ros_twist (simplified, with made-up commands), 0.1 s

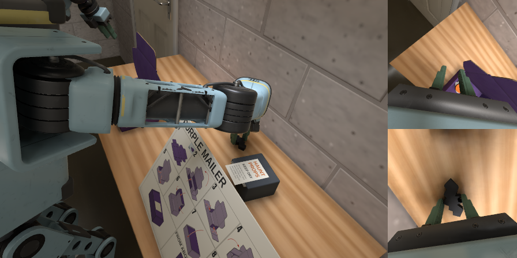R 556 -428 16, 1 1 -100, -82 57 0, 42. L 584 215 252, 46 -11 -88, 4 -99 14, 30. Base. Camera -140 -593 677, 66 34 -67, 51 -86 6

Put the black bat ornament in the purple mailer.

right_twist: {linear: {x: 0.000, y: 0.022, z: 0.018}, angular: {x: 0.00, y: 0.00, z: 0.00}}
right_gripper: {position: 0.039}
left_twist: {linear: {x: 0.000, y: 0.000, z: 0.000}, angular: {x: 0.00, y: 0.00, z: 0.00}}
left_gripper: {position: 0.030}
cmd_vel: {linear: {x: 0.000, y: 0.000}, angular: {z: 0.00}}
